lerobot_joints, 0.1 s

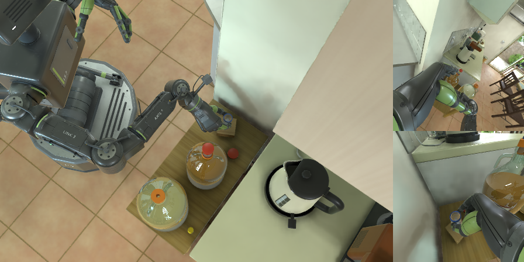R joints 93 19 -96 84 40 -80 143, 663 -66 111, 54 34 -77, 54 -84 0, 14, tips 15 26 124, 15 66 125, 7 44 64, -10 41 57, -21 41 52. L joints 125 16 -45 103 -101 97 -45, 322 -72 542, 19 -88 -43, -96 -25 10, 96, tips 15 12 123, 21 -106 124, 4 -106 125, -13 -107 122, -28 -104 102. Torso joints 43. Base. Camera 653 -532 1399, -6 30 -95, 98 20 0
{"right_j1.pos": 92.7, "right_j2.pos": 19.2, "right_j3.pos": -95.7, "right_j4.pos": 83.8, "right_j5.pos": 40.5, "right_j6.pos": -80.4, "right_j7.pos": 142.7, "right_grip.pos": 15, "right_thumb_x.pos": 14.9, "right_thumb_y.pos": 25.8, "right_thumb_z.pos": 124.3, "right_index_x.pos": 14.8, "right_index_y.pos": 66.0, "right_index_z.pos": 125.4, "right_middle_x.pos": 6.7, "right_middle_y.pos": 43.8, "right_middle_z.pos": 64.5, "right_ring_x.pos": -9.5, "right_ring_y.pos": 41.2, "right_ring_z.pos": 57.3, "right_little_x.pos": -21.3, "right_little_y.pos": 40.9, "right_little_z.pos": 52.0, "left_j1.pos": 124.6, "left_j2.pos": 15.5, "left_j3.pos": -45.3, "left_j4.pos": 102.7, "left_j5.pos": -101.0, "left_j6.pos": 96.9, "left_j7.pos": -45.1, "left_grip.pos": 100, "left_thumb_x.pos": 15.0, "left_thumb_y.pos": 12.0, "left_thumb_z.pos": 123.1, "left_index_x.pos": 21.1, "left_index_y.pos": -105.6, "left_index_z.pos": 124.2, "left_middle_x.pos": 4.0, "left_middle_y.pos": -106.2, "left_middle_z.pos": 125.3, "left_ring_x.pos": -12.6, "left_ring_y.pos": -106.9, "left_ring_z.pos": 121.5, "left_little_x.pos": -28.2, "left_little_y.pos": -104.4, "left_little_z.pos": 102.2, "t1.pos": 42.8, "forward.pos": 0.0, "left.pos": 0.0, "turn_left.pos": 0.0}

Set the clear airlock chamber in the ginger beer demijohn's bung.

{"right_j1.pos": 97.5, "right_j2.pos": 22.1, "right_j3.pos": -94.8, "right_j4.pos": 88.1, "right_j5.pos": 45.6, "right_j6.pos": -84.0, "right_j7.pos": 141.2, "right_grip.pos": 0, "right_thumb_x.pos": 17.3, "right_thumb_y.pos": 46.3, "right_thumb_z.pos": 118.5, "right_index_x.pos": 18.4, "right_index_y.pos": 46.9, "right_index_z.pos": 119.1, "right_middle_x.pos": 6.7, "right_middle_y.pos": 44.9, "right_middle_z.pos": 62.8, "right_ring_x.pos": -10.6, "right_ring_y.pos": 42.1, "right_ring_z.pos": 56.6, "right_little_x.pos": -21.0, "right_little_y.pos": 40.9, "right_little_z.pos": 52.0, "left_j1.pos": 124.8, "left_j2.pos": 15.4, "left_j3.pos": -45.2, "left_j4.pos": 102.2, "left_j5.pos": -100.9, "left_j6.pos": 96.9, "left_j7.pos": -45.4, "left_grip.pos": 100, "left_thumb_x.pos": 15.0, "left_thumb_y.pos": 11.9, "left_thumb_z.pos": 123.1, "left_index_x.pos": 21.1, "left_index_y.pos": -105.6, "left_index_z.pos": 124.2, "left_middle_x.pos": 4.0, "left_middle_y.pos": -106.2, "left_middle_z.pos": 125.3, "left_ring_x.pos": -12.6, "left_ring_y.pos": -106.9, "left_ring_z.pos": 121.5, "left_little_x.pos": -28.2, "left_little_y.pos": -104.4, "left_little_z.pos": 102.2, "t1.pos": 40.6, "forward.pos": 0.0, "left.pos": 0.0, "turn_left.pos": 0.0}
